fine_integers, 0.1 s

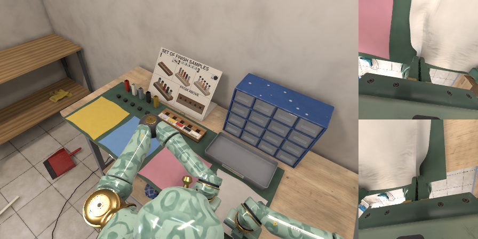R 342 -100 46, 0 1 -100, -1 -100 -1, 2. L 342 49 46, 0 -1 -100, -1 -100 1, 2. Base. Camera 9 -47 884, 57 39 -72, 61 -79 5
34238,-10026,4626,-31356,103,17,238,34225,4926,4624,31339,-88,-20,246,0,0,0

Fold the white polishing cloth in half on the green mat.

35408,-10012,6281,-31366,116,173,0,35294,4929,6280,31330,-87,-164,0,1,-1,-3
